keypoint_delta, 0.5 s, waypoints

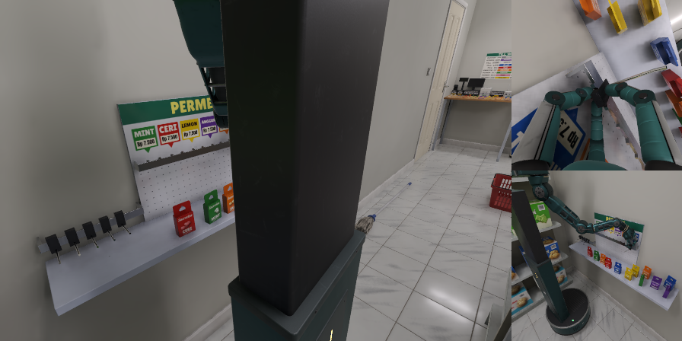R -50 270 1063, -10 95 31, -31 26 -91, 18, tips 0 -15 152, 21 12 152, -12 7 151. Base. Camera 508, -1 38 92, 100 3 0

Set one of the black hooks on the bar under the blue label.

R500499500508493523492506478t500485501i505503501m486508501 B500500500
